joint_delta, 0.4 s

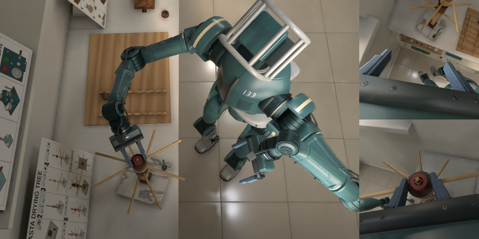R joints 70 31 -52 86 -84 72 -33, 554 -42 351, 16 75 -65, 98 -20 1, 46. L joints 133 75 -82 135 -64 89 -144, 313 218 474, 46 -27 -85, -52 -85 -1, 110. Torso joints 491. Base. Camera 652 295 1614, -24 -26 -94, -76 65 1

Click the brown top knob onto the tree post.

R517574542525558558486497 L500500500500500500500500 B500500500
